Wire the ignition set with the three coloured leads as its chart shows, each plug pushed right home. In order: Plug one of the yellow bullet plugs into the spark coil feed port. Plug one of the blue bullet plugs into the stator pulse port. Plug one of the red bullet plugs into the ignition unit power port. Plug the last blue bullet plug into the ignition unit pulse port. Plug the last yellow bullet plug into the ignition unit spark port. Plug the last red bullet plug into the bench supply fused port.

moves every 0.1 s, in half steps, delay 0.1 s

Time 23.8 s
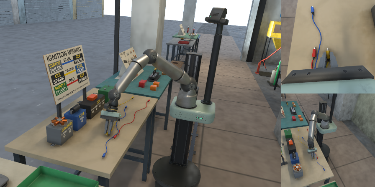C521 R461683554489587452403500523011e519583637

R490464505500536500500
R483462509501546498500
R475466511501550498500
R469474516502552501500
R465478519502554501500
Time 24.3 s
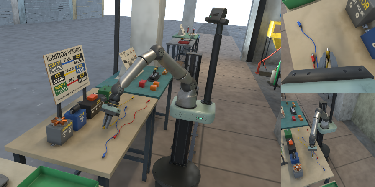C521 R456674556472587459419501558011e529574630

R462486521501554498500
R459492522501552498500
R458498524502552501500
R458500524502554501500
R459506522503554499500
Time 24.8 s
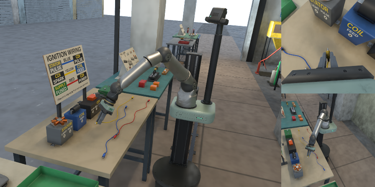C521 R445671562457588478457501590011e538574615

R459508522501554498500
R462510521500554500500
R462512521502552501500
R464514518502548501500
R466514517500544500500
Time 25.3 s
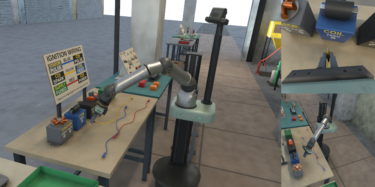C521 R434674568453588503506500600011e540587600

R472512516500532500500
R477510512501520498500
R487506506500510500500
hold
hold
